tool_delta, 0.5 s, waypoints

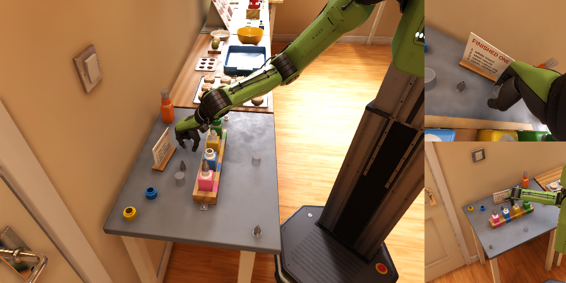R -95 626 701, 0 100 0, -90 0 43, 13, tips 16 25 124, 15 62 125, 7 44 65, -10 41 57. Base. Camera 657, -1 65 76, 100 2 0

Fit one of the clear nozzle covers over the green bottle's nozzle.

R500500456500500519487t502519495i503482493m500501499r500500500 B500500500
